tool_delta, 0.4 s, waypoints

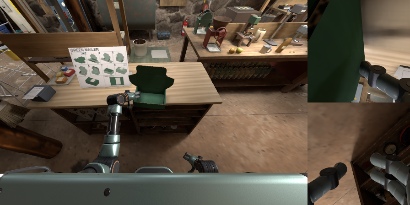R 245 806 109, -4 96 29, -77 -21 60, 30, tips 0 -24 146, 12 23 147, -12 23 147. L -133 576 514, 31 60 74, -95 21 23, 3, tips 0 8 142, 12 -11 145, -12 -14 144. Base. Head 0 53. Camera 1484, 0 80 60, 100 0 0

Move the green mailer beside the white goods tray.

R501501499500500500500t500500500i500499500m500499500 L500502499500500500497t500479488i500523489m500517492 B501604494
